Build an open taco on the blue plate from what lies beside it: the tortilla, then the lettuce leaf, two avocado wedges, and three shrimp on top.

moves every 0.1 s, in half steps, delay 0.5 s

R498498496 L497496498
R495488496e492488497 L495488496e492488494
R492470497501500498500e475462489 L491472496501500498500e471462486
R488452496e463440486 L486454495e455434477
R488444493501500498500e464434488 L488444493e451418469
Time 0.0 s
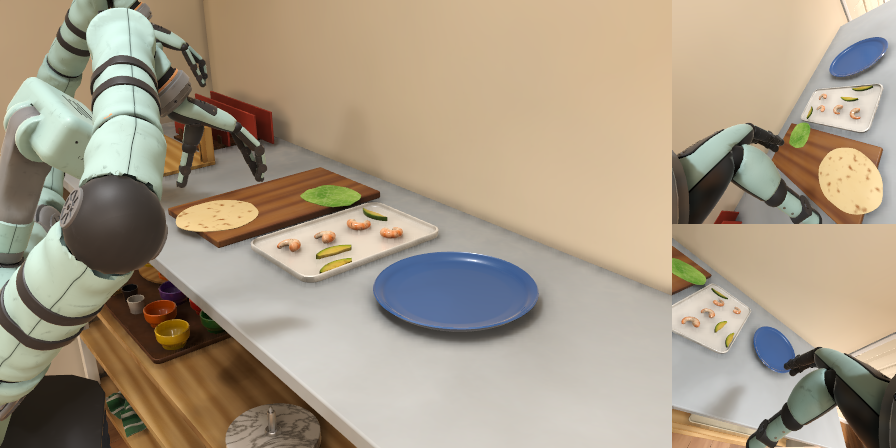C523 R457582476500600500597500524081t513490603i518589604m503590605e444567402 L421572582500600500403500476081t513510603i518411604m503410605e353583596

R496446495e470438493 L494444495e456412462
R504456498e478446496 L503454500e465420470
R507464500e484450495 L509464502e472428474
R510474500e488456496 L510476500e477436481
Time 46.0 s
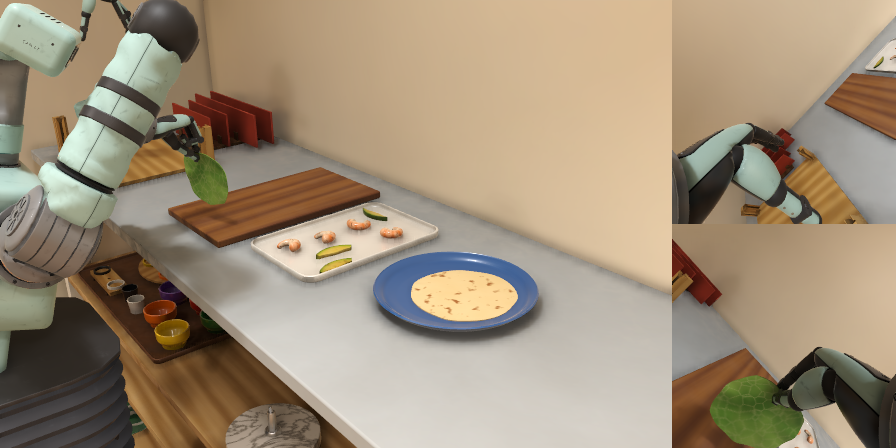C523 R428604575536588530568453556000t510537604i514543605m505538553e438538501 L377555634500600500419500442081t513510603i518411604m503410605e297551603

hold
hold
hold
hold
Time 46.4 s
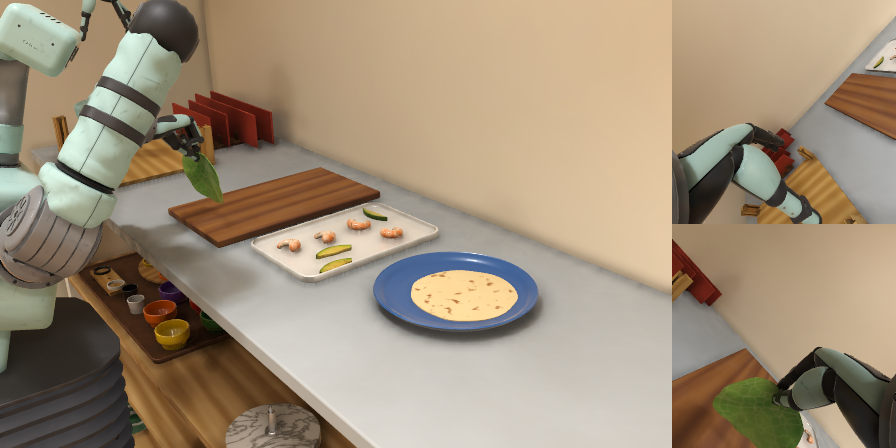C523 R428604575536588530568453556000t510537604i514543605m505538553e438538501 L377555634500600500419500442081t513510603i518411604m503410605e297551603

hold
hold
hold
hold
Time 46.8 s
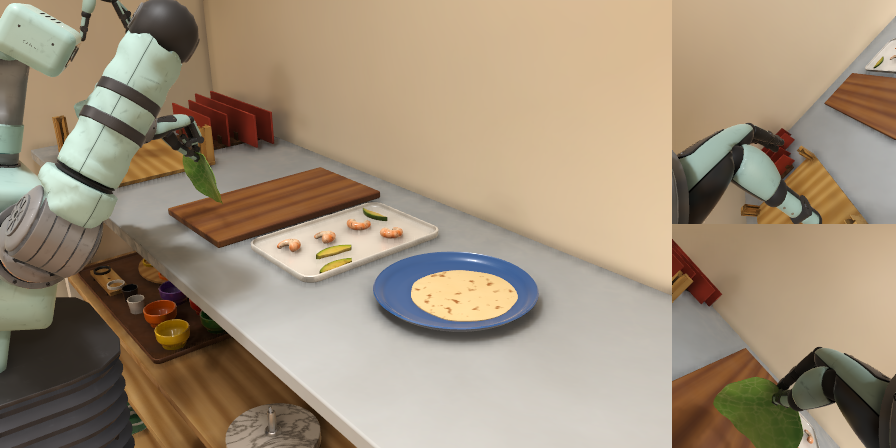C523 R428604575536588530568453556000t510537604i514543605m505538553e438538501 L377555634500600500419500442081t513510603i518411604m503410605e297551603

hold
hold
hold
hold
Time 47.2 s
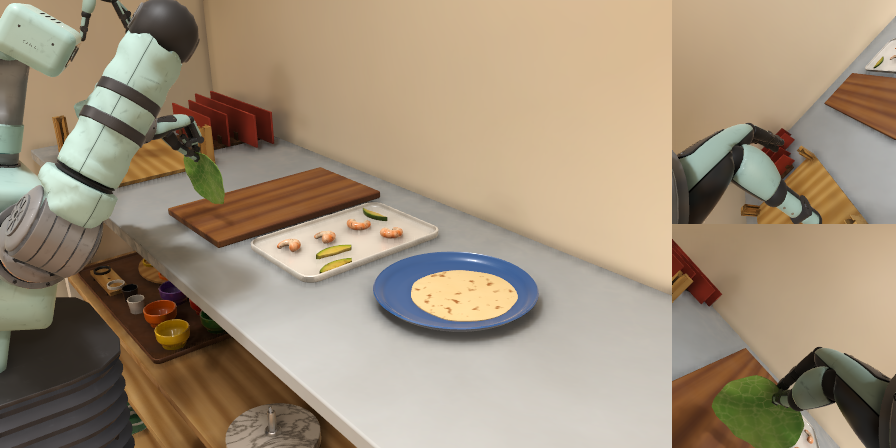C523 R428604575536588530568453556000t510537604i514543605m505538553e438538501 L377555634500600500419500442081t513510603i518411604m503410605e297551603

hold
hold
hold
R523496483
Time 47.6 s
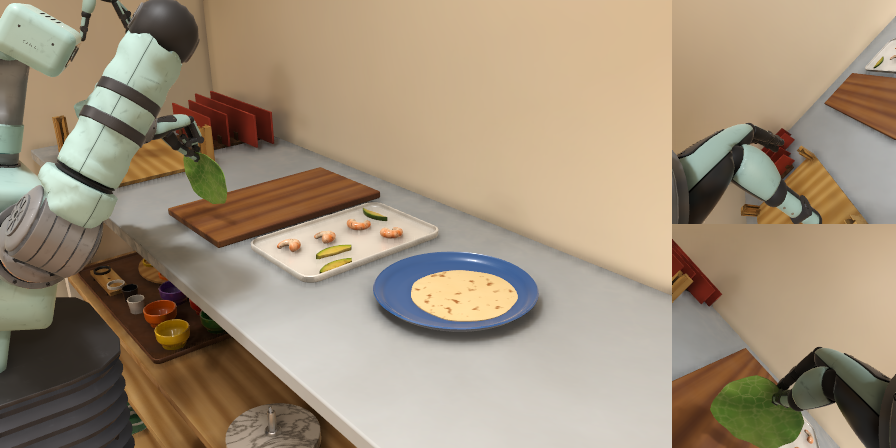C523 R428604575536588530568453556000t510537604i514543605m505538553e438538501 L377555634500600500419500442081t513510603i518411604m503410605e297551603

R549494469500504502500
R571494456500506502500
R585494449500506502500
R590496446500508502500
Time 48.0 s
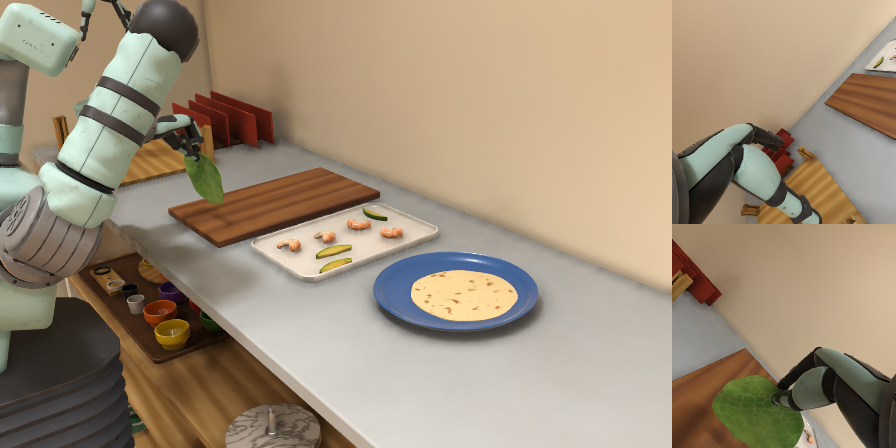C523 R428604575536588530568453556000t510537604i514543605m505538553e438538501 L377555634500600500419500442081t513510603i518411604m503410605e297551603

R590496446498508501500
R590496446498508501500
R592494445500508500500
R592496445500508500500
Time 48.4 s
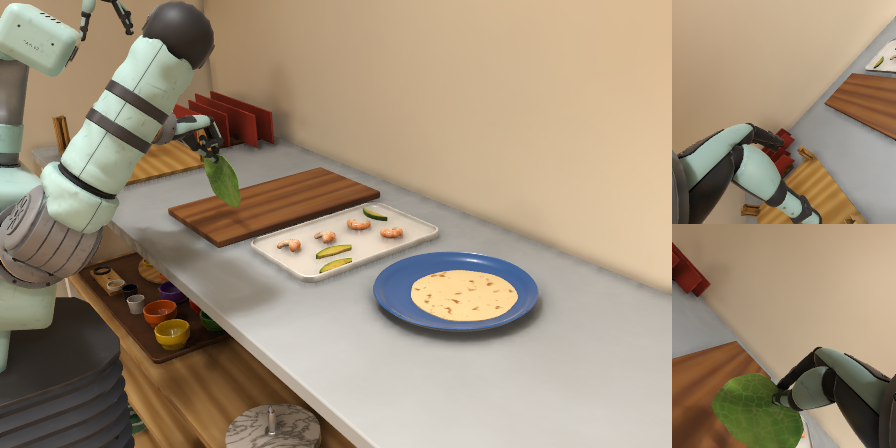C523 R440604569536589529570454554000t510537604i514543605m505538553e445539493 L377555634500600500419500442081t513510603i518411604m503410605e297551603

R590498446498508501500
R590496446498508501500
R590496446500508500500
R590498446500508500500
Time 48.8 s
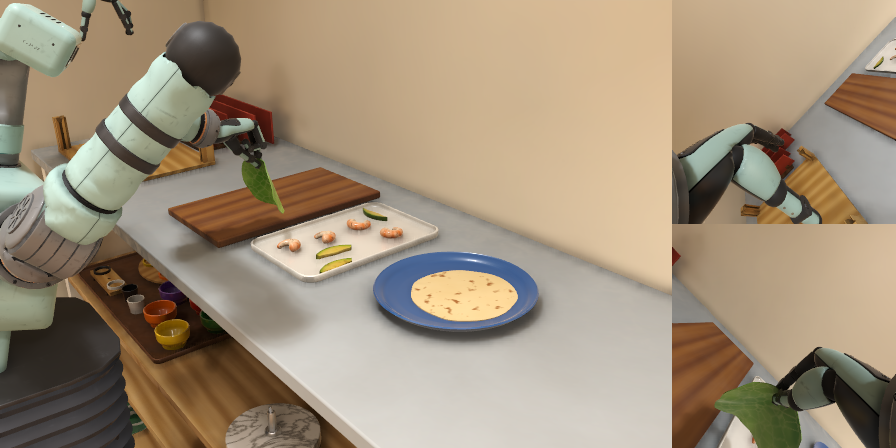C523 R461604558536590526574456551000t510537604i514543605m505538553e455543475 L377555634500600500419500442081t513510603i518411604m503410605e297551604

R590496446500508502500
R590498446500508502500
R590498446500508500500
R590496446500508500500e499520471
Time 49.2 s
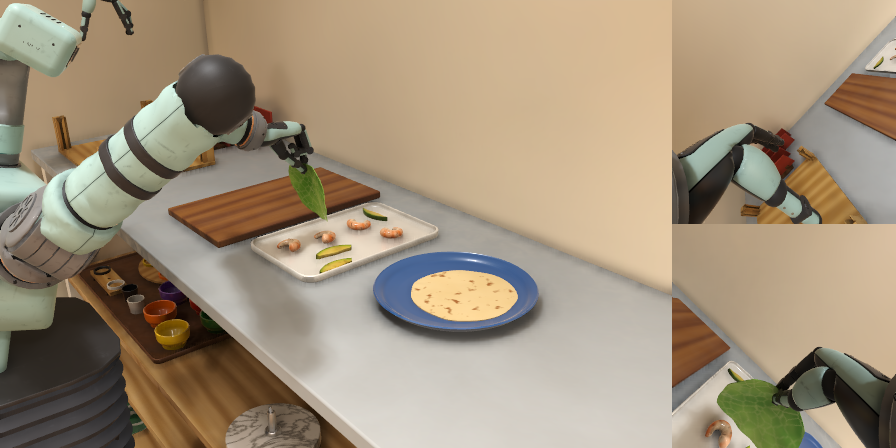C523 R482604547536590523577457547000t510537604i514543605m505538553e461550457 L377555634500600500419500442081t513510603i518411604m503410605e297551604

R587496448500506502500e499514479
R587496448498506500500
R590498446498508500500
R589498448500508500500
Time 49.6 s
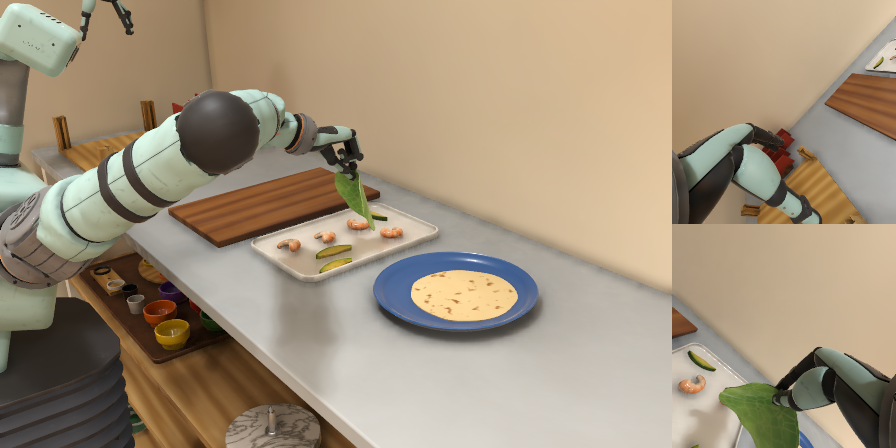C523 R503604537536591520580459543000t509537604i515543605m505538553e463558445 L377555634500600500419500442081t513510603i518411604m503410605e297551603

R589496448500508500500
R589496448500508502500
R587496448500508502500
R587496448500508500500
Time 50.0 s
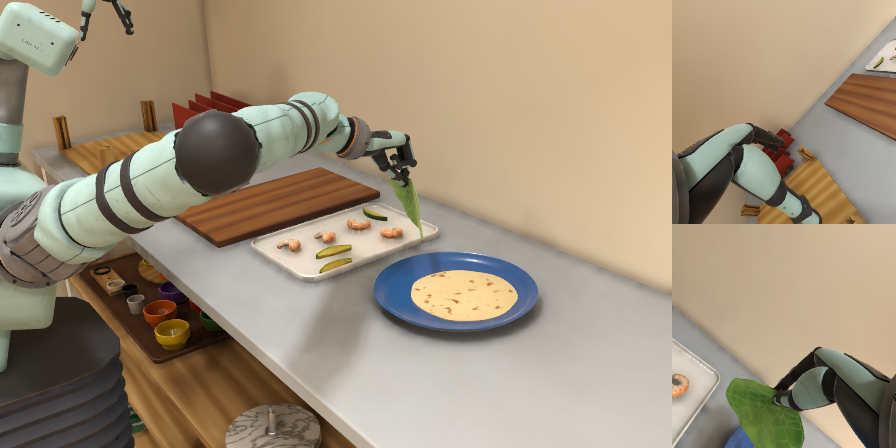C523 R524604526536592517583460539000t509537604i515542605m505538553e463562439 L377555634500600500419500442081t513510603i518411604m503410605e297550604

R579500450500508500500e519508532
R535516457e508508508
R486532466
R455538474500502498500
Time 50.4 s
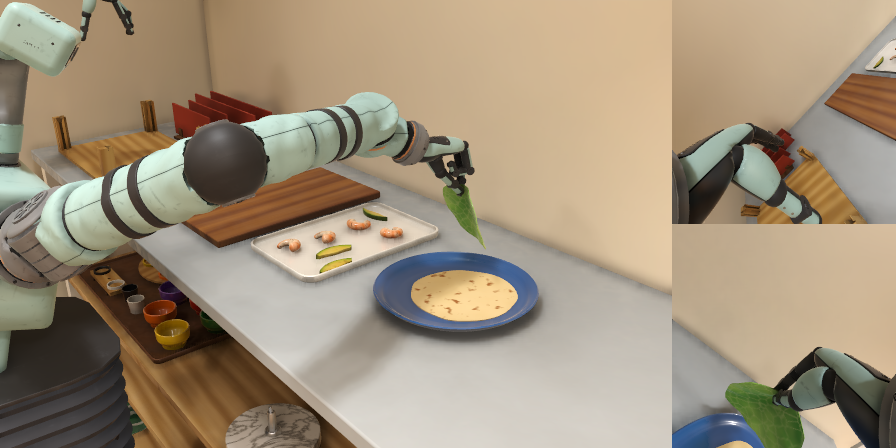C523 R544604515535593515586462535000t509537604i515542605m505538553e465565439 L377555634500600500419500442081t513510603i518411604m503410605e297551604

R443540480
R442542484
R444544486
R448544487
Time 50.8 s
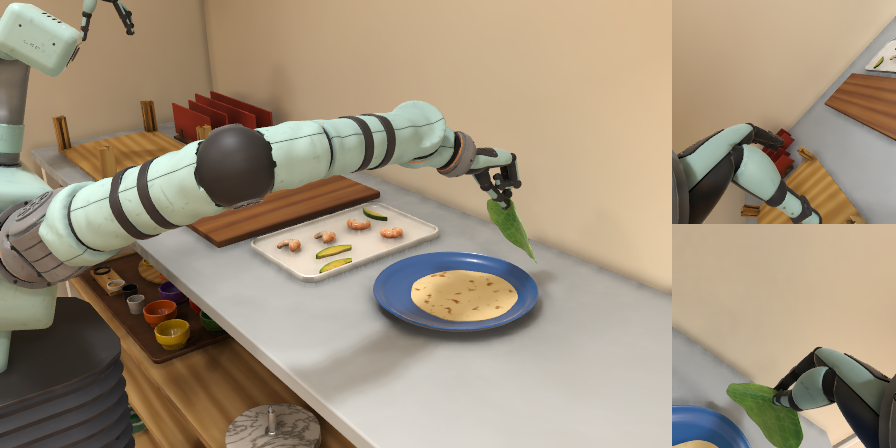C523 R557607505535593513587463531000t509537604i515542605m505538553e467567442 L377555634500600500419500442081t513510603i518411604m503410605e297551604

R452546486
R456548487
R462546488
R469538492
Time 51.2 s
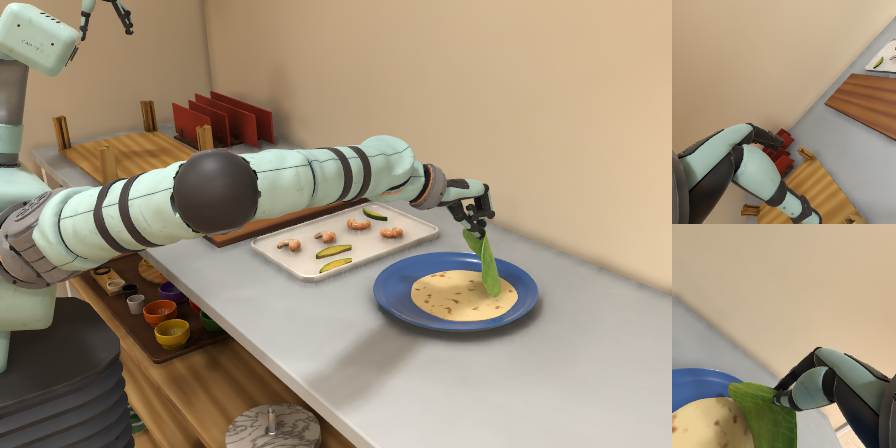C523 R546617500536592513587462530000t509537604i515542605m505538553e463571432 L377555634500600500419500442081t513510603i518411604m503410605e297551603

R477530494
R488516497500500502500
hold
hold
